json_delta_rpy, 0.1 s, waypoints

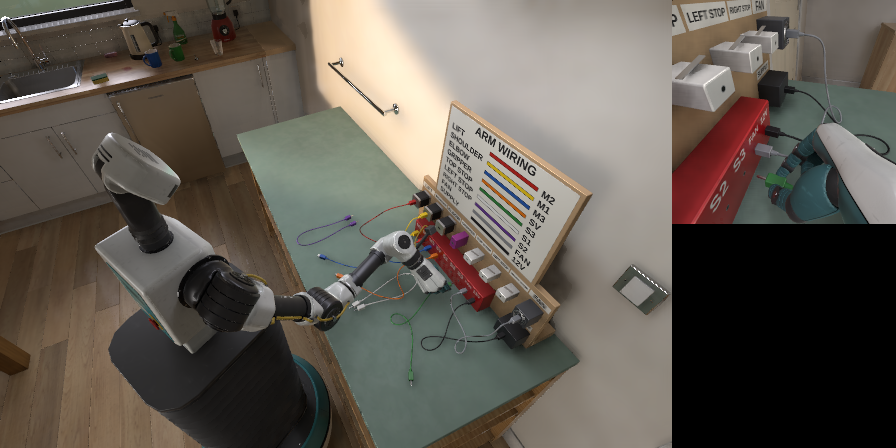R 574 -443 47, 50 -30 -81, -51 -86 1, 1, tips 17 36 124, 16 59 126, 7 45 62, -10 43 56, -22 42 51. Base. Camera -125 -630 1039, 51 47 -72, 62 -78 -6

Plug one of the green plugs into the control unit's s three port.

{"arm": {"position": {"x": 9.7, "y": -3.5, "z": 0.8}, "rotation": {"roll": 0.0, "pitch": -0.4, "yaw": 0.0}, "grip": 0.00, "thumb": {"thumb_x": 1.5, "thumb_y": 12.7, "thumb_z": -4.2}, "index": {"index_x": 2.1, "index_y": -13.5, "index_z": -4.5}, "middle": {"middle_x": -0.1, "middle_y": -0.4, "middle_z": 0.9}, "ring": {"ring_x": -0.1, "ring_y": 0.2, "ring_z": -0.1}, "little": {"little_x": 0.4, "little_y": -0.2, "little_z": 0.3}}}
